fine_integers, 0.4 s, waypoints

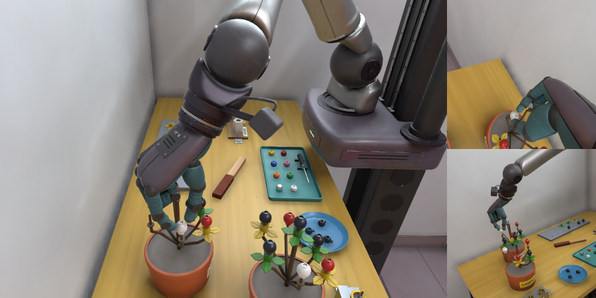R 433 437 180, -9 -5 -99, 86 50 -10, 6, tips 16 31 124, 16 59 126, 7 45 63, -10 43 56, -22 42 51. Camera 382 782 522, -2 -84 -54, -100 0 3
43316,43734,18036,-15454,-26689,1318,622,1574,3055,12440,1568,5882,12562,670,4471,6284,-1036,4285,5569,-2240,4162,5070

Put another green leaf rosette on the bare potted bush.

44405,38122,22358,-16426,-26206,1189,1357,1560,2678,12443,1527,6614,12547,674,4372,6954,-1018,4044,6177,-2144,3950,5430
